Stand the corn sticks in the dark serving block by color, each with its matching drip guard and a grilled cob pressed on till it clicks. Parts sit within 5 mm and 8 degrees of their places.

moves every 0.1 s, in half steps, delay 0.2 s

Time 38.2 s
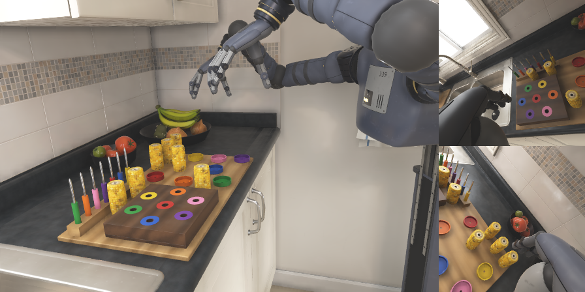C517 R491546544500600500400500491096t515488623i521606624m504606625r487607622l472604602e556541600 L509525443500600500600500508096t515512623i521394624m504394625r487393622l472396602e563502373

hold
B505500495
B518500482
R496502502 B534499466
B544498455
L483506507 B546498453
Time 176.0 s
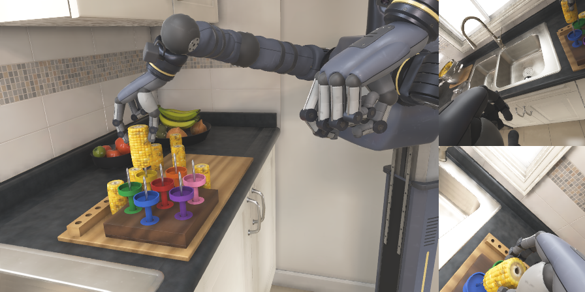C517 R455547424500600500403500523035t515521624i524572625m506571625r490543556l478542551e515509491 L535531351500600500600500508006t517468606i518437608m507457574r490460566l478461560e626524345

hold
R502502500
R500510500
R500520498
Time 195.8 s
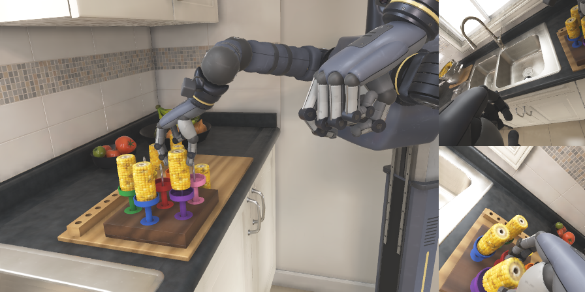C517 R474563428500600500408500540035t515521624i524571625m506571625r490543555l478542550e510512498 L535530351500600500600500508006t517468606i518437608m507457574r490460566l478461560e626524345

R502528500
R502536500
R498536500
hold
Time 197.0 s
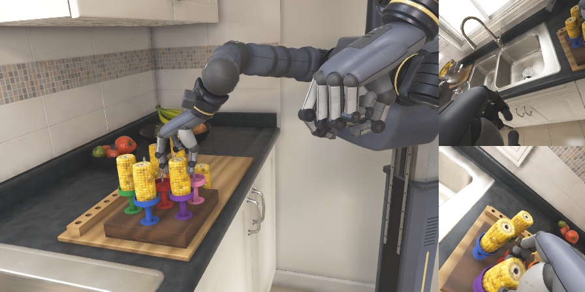C517 R473565428500600500408500540035t515521624i524571625m506570624r490543555l478542550e509514499 L534531351500600500600500508006t517468606i518437608m507457574r490460566l478461560e626524345

hold
hold
hold
hold
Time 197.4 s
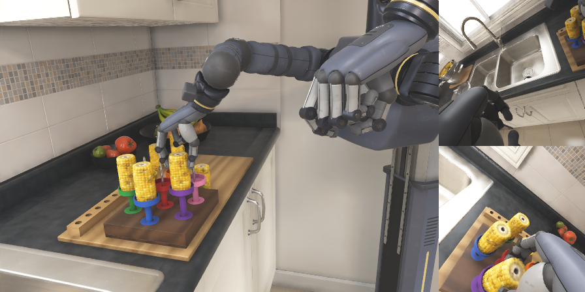C517 R474563429500600500408500540035t515521624i524571625m506570624r490543555l478542550e510513499 L535530351500600500600500508006t517468606i518437608m507457574r490460566l478461560e626524345

R502508500
R502516500t502521495i498490498m500491497
R500514500t501507499i499496499m500497499
R500508500t500499500i500501500m500501500
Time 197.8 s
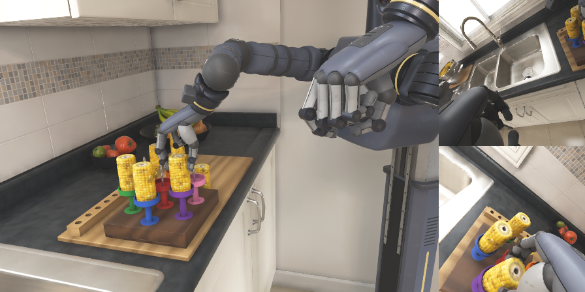C517 R474565429500600500408500540035t515521624i524571625m506570624r490543555l478542550e509514499 L535530351500600500600500508006t517468606i518437608m507457574r490460566l478461560e626524345

Rt500498500i501502500m500502500
Rt500497500i500503500m500503500
Rt500497500i500504500m500504500
R500498502t500495500i500506500m500507500r500498504l501498504
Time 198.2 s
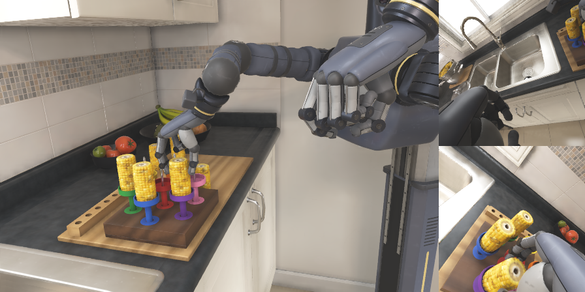C517 R474566429500600500408500540039t515518624i525573625m506572624r490543555l478542550e509514499 L535530351500600500600500508006t517468606i518437608m507457574r490460566l478461560e626524345

R498484502i500505500l500499503
R500462502m500504500r500498507l501498506
R500434504m500501500r500500504l500499502
R499418512500502500500m500501501r500500502l500500502
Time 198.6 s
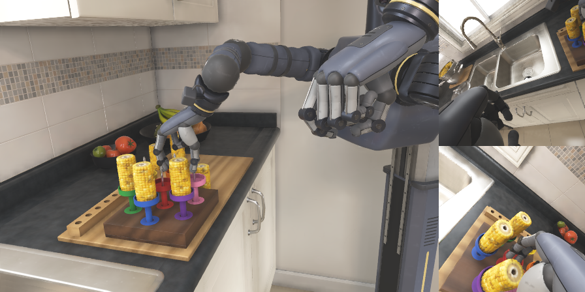C517 R473562429500600500408500540051t515513624i524579625m506580624r490541560l478540554e510512499 L534530351500600500600500508006t517468606i518437608m507457574r490460566l478461560e626524345

R495436546500506500500r500500502l500500502
R489468579500508500500i499501500
R485502599500510500500r500500502e472484588
R485524605500512500500r500500502l501500501e476488591
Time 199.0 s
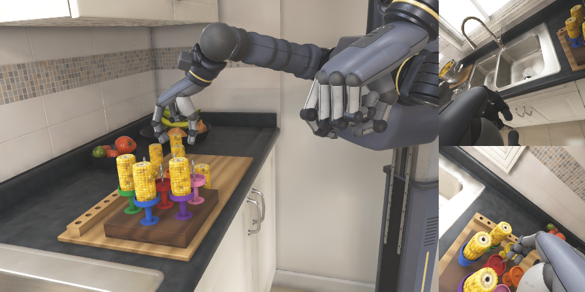C517 R473549435500600500409500542052t515513624i524580625m506581625r490541563l478540557e510505503 L535531351500600500600500508006t517468606i518437608m507457574r490460566l478461560e626524345

R487534605500514500500l501500501e484484589
R487534601500516500500l501500501e492484588
R489534602500516498500r500499501e499482580
R487534601502516498500e501490578
